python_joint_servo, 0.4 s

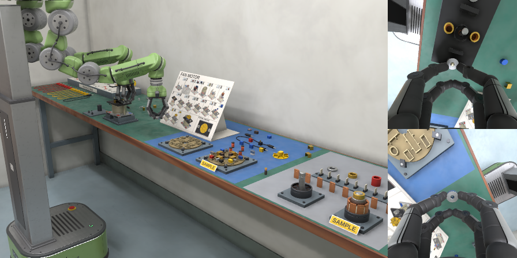R joints 34 -22 74 52 131 132 -52, 411 -425 109, -1 0 -100, -86 51 1, 16, tips 19 -16 147, 18 16 146, -18 6 143, -18 -6 143. L joints -42 -7 77 28 42 -122 -81, 422 -116 122, 0 0 -100, 97 25 0, 12, tips 19 14 145, 18 -14 145, -18 -3 142, -18 6 143. Torso joints 748. Base. Camera -641 -2010 641, 60 74 -30, 78 -63 -2
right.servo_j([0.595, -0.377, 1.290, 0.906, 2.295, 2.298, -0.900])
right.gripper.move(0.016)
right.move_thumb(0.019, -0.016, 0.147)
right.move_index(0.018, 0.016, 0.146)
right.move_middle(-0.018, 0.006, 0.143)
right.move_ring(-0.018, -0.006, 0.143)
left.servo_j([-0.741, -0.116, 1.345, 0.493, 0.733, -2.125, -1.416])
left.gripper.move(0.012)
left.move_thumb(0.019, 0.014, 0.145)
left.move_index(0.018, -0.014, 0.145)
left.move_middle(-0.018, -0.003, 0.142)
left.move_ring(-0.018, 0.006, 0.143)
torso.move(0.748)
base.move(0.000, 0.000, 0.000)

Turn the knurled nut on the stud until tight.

right.servo_j([0.591, -0.384, 1.294, 0.911, 2.291, 2.300, -0.898])
right.gripper.move(0.002)
right.move_thumb(0.019, -0.004, 0.142)
right.move_index(0.014, -0.002, 0.139)
right.move_middle(-0.018, 0.001, 0.141)
right.move_ring(-0.018, -0.001, 0.140)
left.servo_j([-0.739, -0.146, 1.351, 0.524, 0.740, -2.148, -1.534])
left.gripper.move(0.000)
left.move_thumb(0.019, -0.025, 0.119)
left.move_index(0.018, 0.035, 0.104)
left.move_middle(-0.018, 0.039, 0.103)
left.move_ring(-0.018, -0.037, 0.104)
